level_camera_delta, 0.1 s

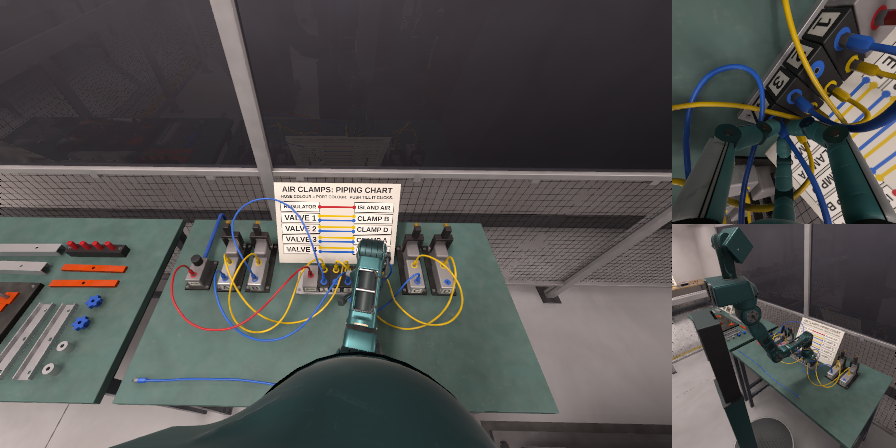R 79 784 409, -7 87 49, -13 -50 86, 10, tips 0 -14 151, 11 6 150, -12 7 151. Base. Head 13 51. Camera 868, 0 78 63, 100 0 0

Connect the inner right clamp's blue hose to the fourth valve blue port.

R501482497510499498519t500491503i510505502m491505502 E500500
